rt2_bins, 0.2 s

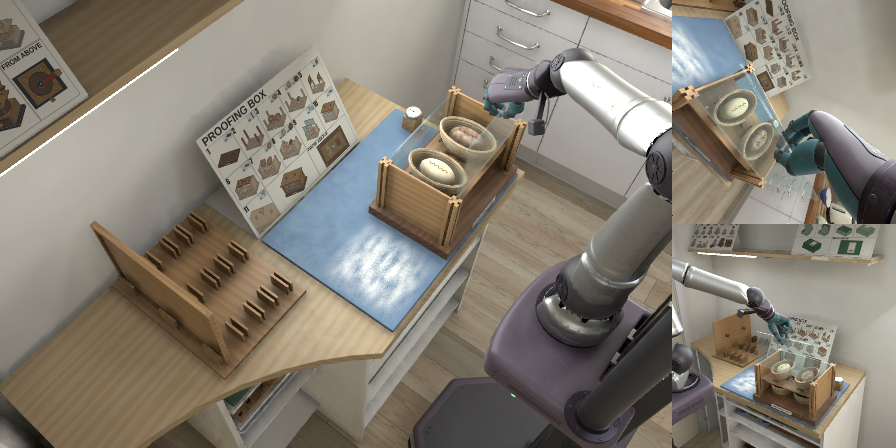R 398 -240 360, 4 -40 -92, 96 26 -7, 0, tips 18 43 123, 21 58 123, 4 55 121, -10 40 66, -22 39 60. Base. Camera 37 675 1283, 39 -42 -82, -74 -67 -1

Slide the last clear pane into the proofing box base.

0 128 128 124 128 128 128 255 128 128 128 128 128 128 128 128 128 128 128 128 128 128 128 128 128 128
